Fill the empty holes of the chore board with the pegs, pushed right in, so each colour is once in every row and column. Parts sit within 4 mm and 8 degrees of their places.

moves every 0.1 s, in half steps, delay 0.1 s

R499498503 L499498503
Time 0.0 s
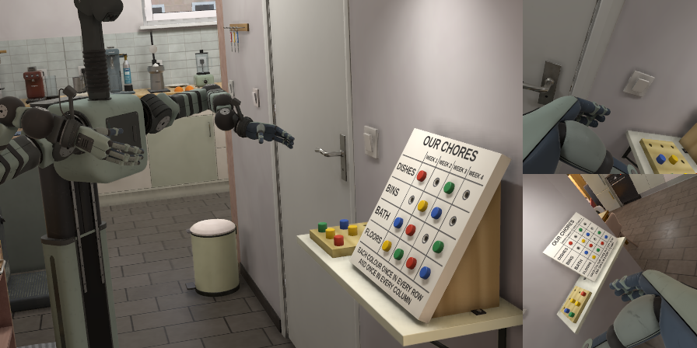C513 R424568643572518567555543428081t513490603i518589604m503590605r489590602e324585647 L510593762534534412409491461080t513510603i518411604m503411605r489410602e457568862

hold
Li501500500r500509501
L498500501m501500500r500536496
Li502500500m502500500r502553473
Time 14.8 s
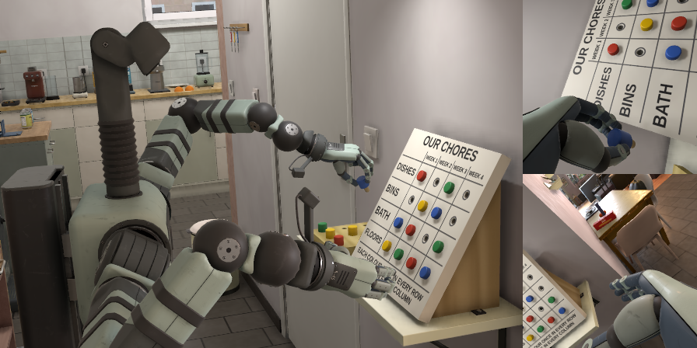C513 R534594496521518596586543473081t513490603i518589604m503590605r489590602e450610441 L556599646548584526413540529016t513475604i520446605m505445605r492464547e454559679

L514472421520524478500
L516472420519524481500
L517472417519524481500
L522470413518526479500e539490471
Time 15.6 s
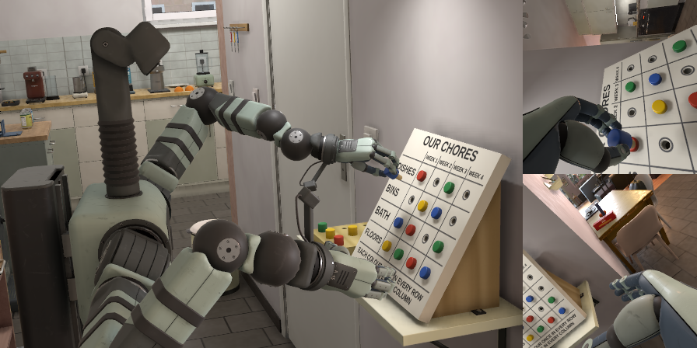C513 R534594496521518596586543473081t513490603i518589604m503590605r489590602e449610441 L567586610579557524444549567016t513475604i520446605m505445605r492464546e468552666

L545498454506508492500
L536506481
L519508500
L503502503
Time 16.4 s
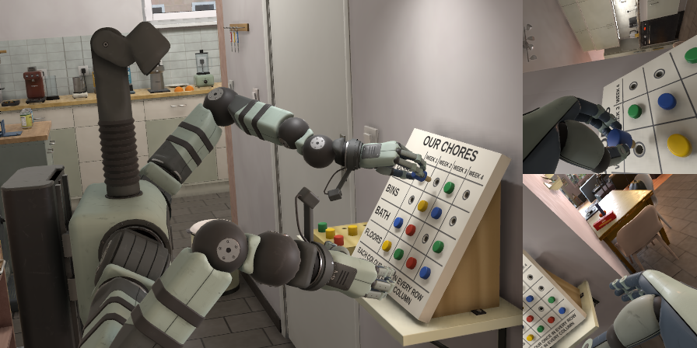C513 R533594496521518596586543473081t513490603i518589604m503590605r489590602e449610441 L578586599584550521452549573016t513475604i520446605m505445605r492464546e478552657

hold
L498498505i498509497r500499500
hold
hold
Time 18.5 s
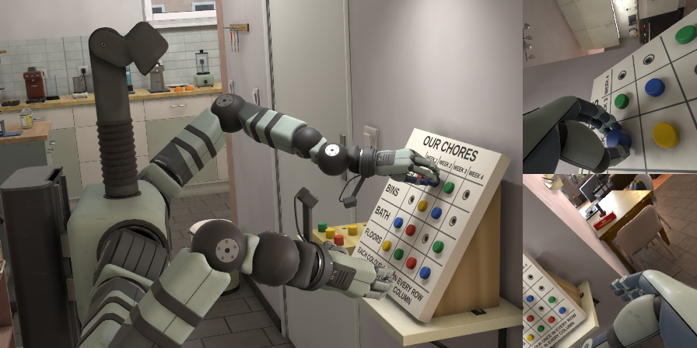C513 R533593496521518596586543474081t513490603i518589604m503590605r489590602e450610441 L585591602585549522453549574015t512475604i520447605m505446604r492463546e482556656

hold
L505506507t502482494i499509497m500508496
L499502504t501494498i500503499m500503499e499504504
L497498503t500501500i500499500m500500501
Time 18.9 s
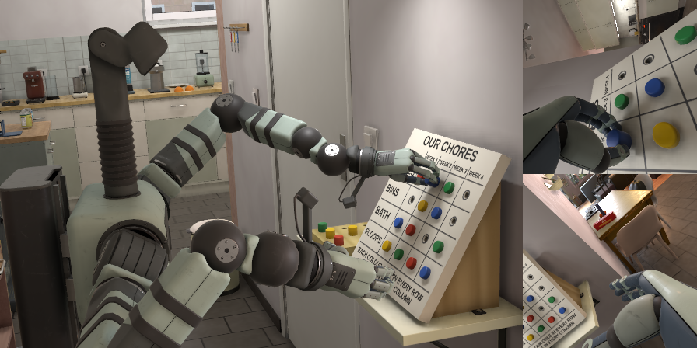C513 R533594496521518596586543474081t513490603i518589604m503590605r489590602e450610441 L585591601584549522453549573016t512475604i520447605m505446604r492463546e483556656

L490496501m500499500
L474486499
L456480501t500501500i500499500m500499499
L436484523496494506500t500503500i500497500m500498500
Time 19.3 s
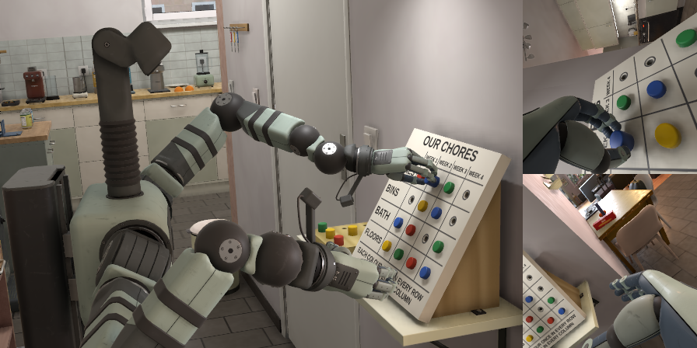C513 R534594496521518596586543473081t513490603i518589604m503590605r489590602e450610441 L583589601584549522452548573019t512477604i520445605m505444605r492463546e481555657

L426496550490488514500t500507500i500493500m500493500r500501502
L432512571484484521500r500501504
L444524582481480524500i500496500m500496500r500501504
L456530584482478526500i500498500r500501505e458512543
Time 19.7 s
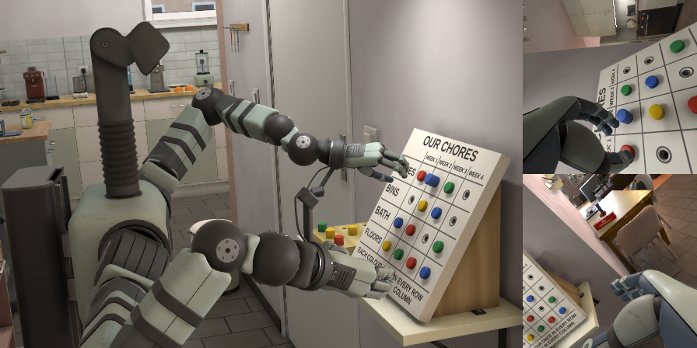C513 R533593496521518596586543474081t513490603i518589604m503590605r489590602e450610441 L568590612576560525441548564031t512483604i520439605m505438604r492464549e470552665

L463530579482480526500r500501504
L466528576482480526500r500501504
L467528573482478526500
L470530570482478526500
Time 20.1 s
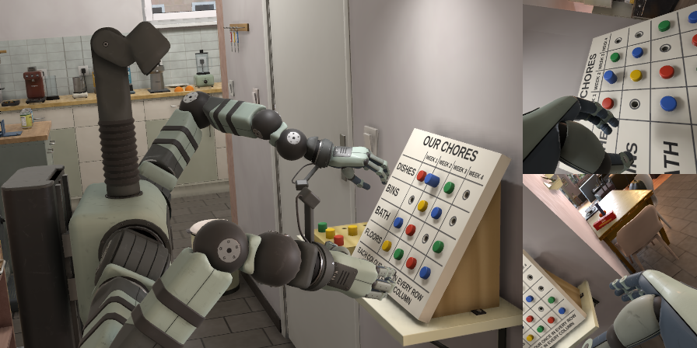C513 R534594496521518596586543474081t513490603i518589604m503590605r489590602e449610441 L560597629559576526423543548033t512484604i520438605m505438605r492466554e462555673

L472530571482478526500
L472530571481480524500
L472530571481480524500
L472534571482478526500
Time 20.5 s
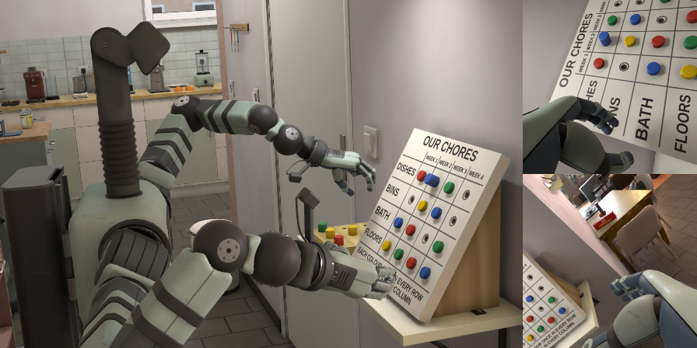C513 R534594496521518596586543474081t513490603i518589604m503590605r489590602e449610441 L554604643540589522410533529033t512484604i520438605m505438605r492466555e456558678

L472534571482478526500
L474536575482480526500
L473540578482480526500e490528519
L471548580481480524500
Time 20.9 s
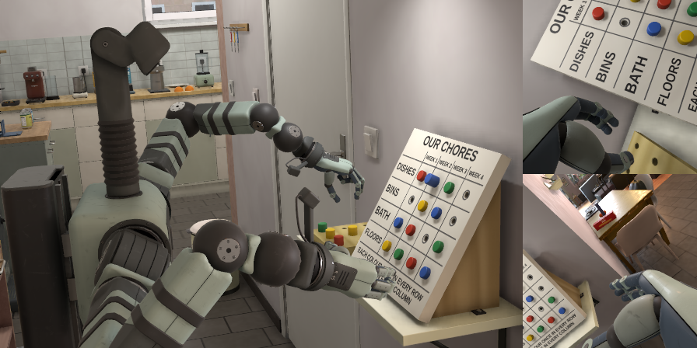C513 R534594496521518596586543474081t513490603i518589604m503590605r489590602e449610441 L548612659520597513402518511033t512484604i520438605m505438605r492466555e452562682

L470554583481480524500
L471558578484482521500
L473560567489486517500
L482554545493492511500
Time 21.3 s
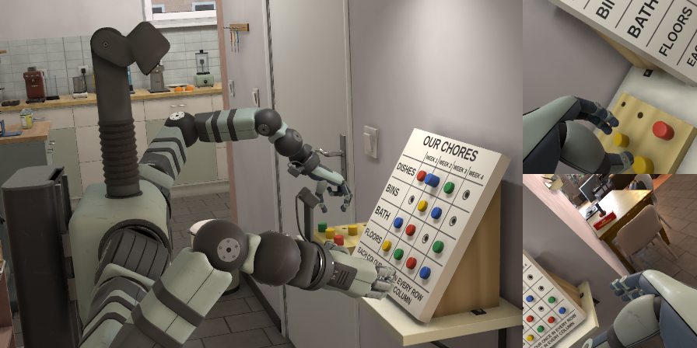C513 R534594496521518596586543473081t513490603i518589604m503590605r489590602e449610441 L541624675502600502400502496033t512484604i520438605m505438605r492466555e449569686

L492542524
L496522508
L496506501
hold
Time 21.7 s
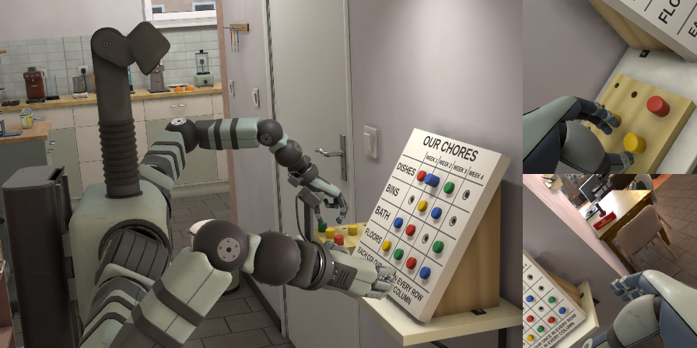C513 R534594496521518596586543473081t513490603i518589604m503590605r489590602e449610441 L539632680499600500400499494033t512484604i520438605m505438605r492466555e449573688

hold
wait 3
L499498498
hold
hold
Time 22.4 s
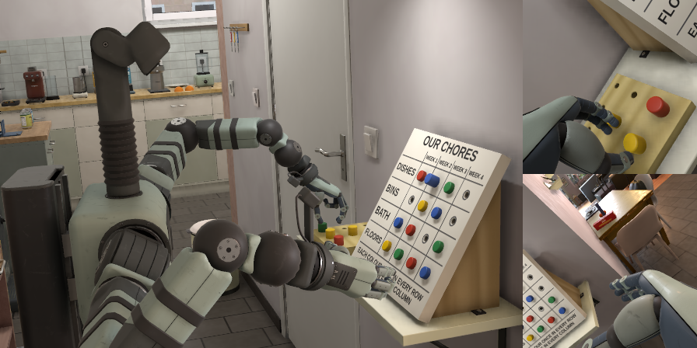C513 R534594496521518596586543473081t513490603i518589604m503590605r489590602e449610441 L539632680499600500400499494033t512484604i520438605m505438605r492466555e449573688

hold
L497514499500498500500i500499500m501499500
L497530497499498498500t501496500i500501500m500501500
L497536499t501499500m500500501
L498530501t500497500i500504500m500504500
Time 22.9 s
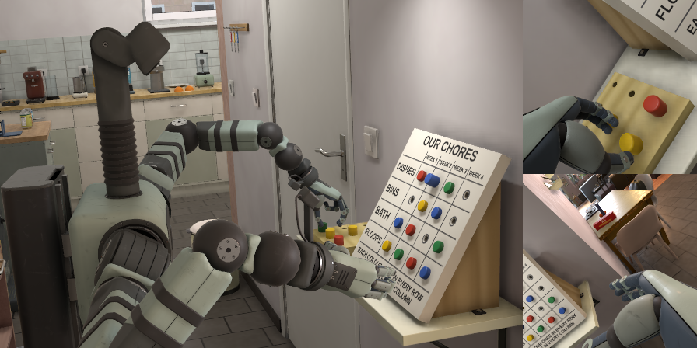C513 R534594496521518596586543473081t513490603i518589604m503590605r489590602e449610441 L539635679499600500400499493033t512483604i520437605m505437605r492466555e449574688

L498518501t500496500i500504500m500504500
Li500504500m500505500
Li500504500m500504500
Lt500497500i500504500m500504500
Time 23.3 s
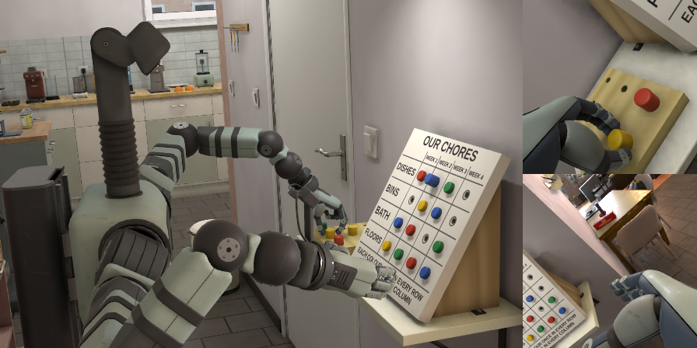C513 R534594496521518596586543473081t513490603i518589604m503590605r489590602e449610441 L539639679500600500400500493024t513479604i520442605m505442605r492466555e449576689

Li500504500m500505500
Lt500497500i500504500
Lt500499500i499500500m501500500
Lt501492498i499502499m500502498r500500499
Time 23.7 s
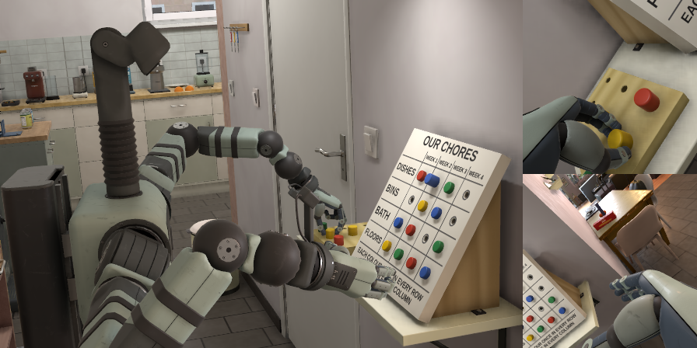C513 R534594496521518596586543473081t513490603i518589604m503590605r489590602e449610441 L539639679500600500400500493019t513478604i520446605m505446605r492466555e449576689

Lt501486496i499505498m500505497r500500497
Lt501484495i499507498m499507497
hold
L497496499i499508498m500508498r500500498
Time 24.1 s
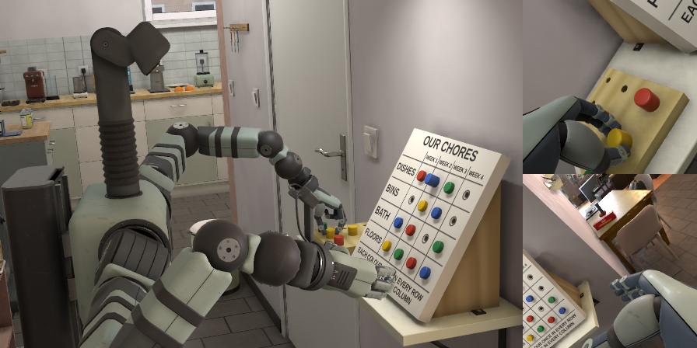C513 R534594496521518596586543473081t513490603i518589604m503590605r489590602e449610441 L539639679500600500400500493017t513476604i519446605m505446604r492466553e449576689

L497484499r500500498
L499470498r500500498
L499450496
L500434489502500499500r500500498
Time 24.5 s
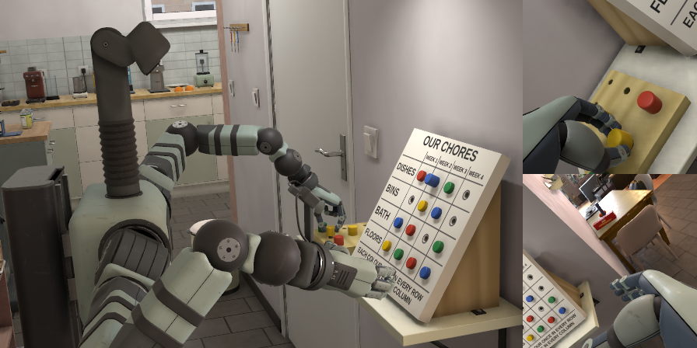C513 R534594496521518596586543473081t513490603i518589604m503590605r489590602e449610441 L540636679500600500400500493017t513476604i519446605m505446605r492466550e449574688

L509426465504504494500
L516428437509508488500
L522436418511510483500m499508497r500499499e517468481
L525444408512512481500e522470479
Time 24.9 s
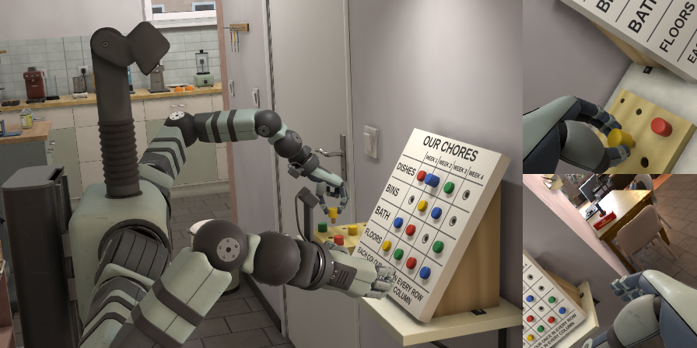C513 R533593496521518596586543473081t513490603i518589604m503590605r489590602e449610441 L542622672504600503400504496017t513476604i519446605m505446605r492466549e449567685

L526452406514516480500
L525456404515518478500r500499499
L523460405515518476500
L525460404516518473500
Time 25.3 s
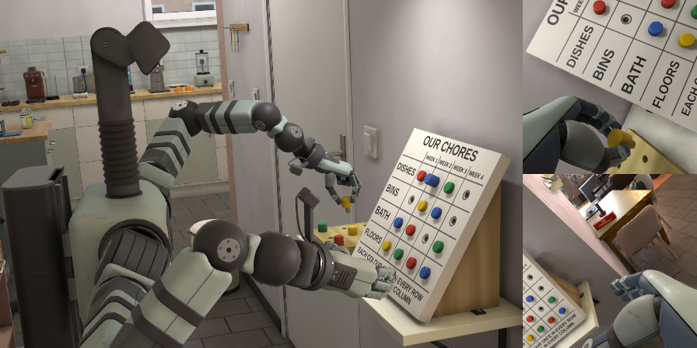C513 R534594496521518596586543473081t513490603i518589604m503590605r489590602e449610441 L548611653519597512402518508016t513476604i519446605m505446605r492465548e454560680

L526462406517518475500
L526464406518518474500
L527466403518518472500e541474454
L528466405518518472500
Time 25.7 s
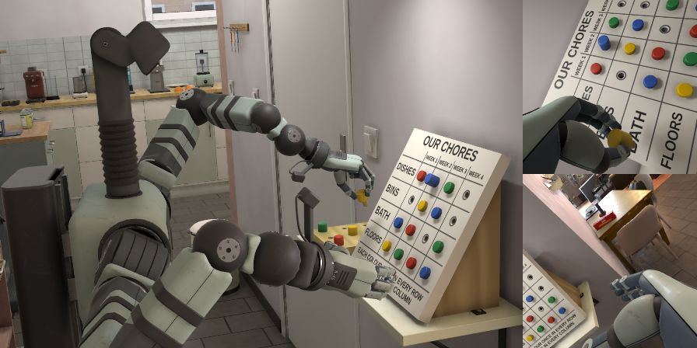C513 R534594496521518596586543473081t513490603i518589604m503590605r489590602e449610441 L555603632539590520409534524016t513476604i519446605m505446605r492464547e461552671

L526468408516520473500
L528466405516520473500
L528468407517518475500
L532470406518518474500
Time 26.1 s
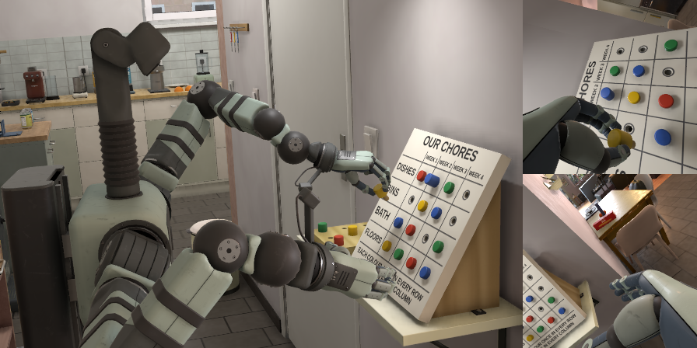C513 R534594496521518596586543473081t513490603i518589604m503590605r489590602e450610441 L562596612559577524422547541016t513476604i519446605m505446605r492464547e469547660

L535472407517518475500e544496438
L535472407515516476500e544500438
L538474410513514478500e542502434
L542476411512514481500e541506430
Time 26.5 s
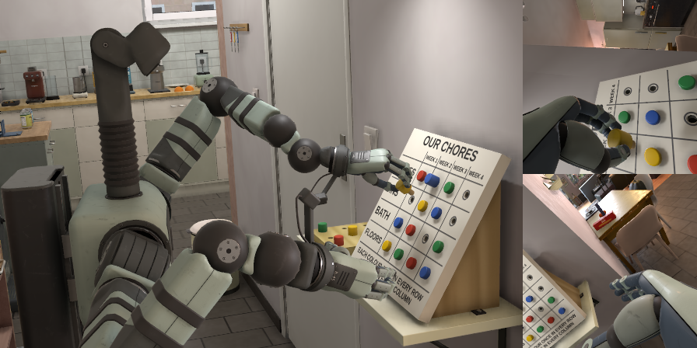C513 R534594496521518596586543473081t513490603i518589604m503590605r489590602e450610441 L570589591574562524437554556016t513476604i519446605m505446605r492464547e478545646

L549484419509512484500e539514431
L554492432507510489500e538522435
L549500459504504494500e531524455
L537506485
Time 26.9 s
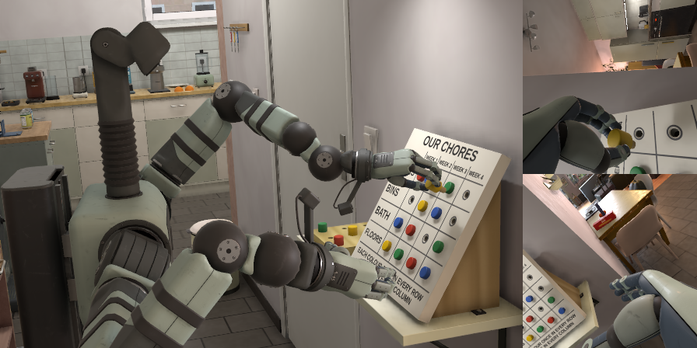C513 R534594496521518596586543473081t513490603i518589604m503590605r489590602e450610441 L581586573583552522448555565016t513476604i519446605m505446605r492464547e486547631

L517506500
L503500503499502498500t500485496
hold
hold
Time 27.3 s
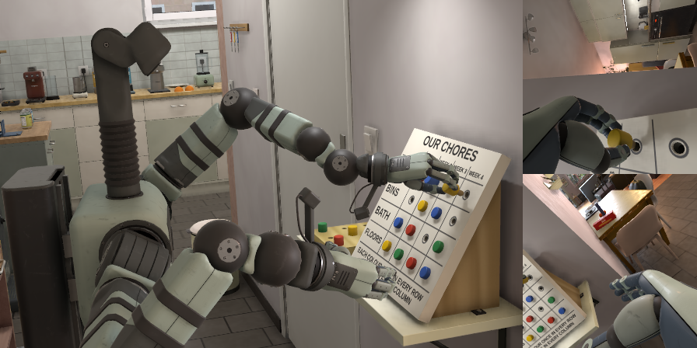C513 R534594496521518596586543473081t513490603i518589604m503590605r489590602e450610441 L587587571584550522449556566016t513476604i519446605m505446605r492464547e489550628

hold
hold
L497500503
L496500506
hold
